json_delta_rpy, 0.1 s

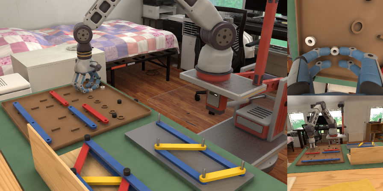R 853 -249 1, 0 0 -100, 97 25 0, 18, tips 18 -18 130, 18 17 130, -18 16 130, -18 -18 130. Base. Camera 1381 802 508, -57 -71 -42, -78 62 1

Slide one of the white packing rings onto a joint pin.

{"arm": {"thumb": {"thumb_x": 0.0, "thumb_y": -3.1, "thumb_z": 0.0}, "index": {"index_x": 0.0, "index_y": 5.0, "index_z": 0.1}, "middle": {"middle_x": 0.0, "middle_y": -1.4, "middle_z": 0.0}, "ring": {"ring_x": 0.0, "ring_y": 1.1, "ring_z": 0.0}}}
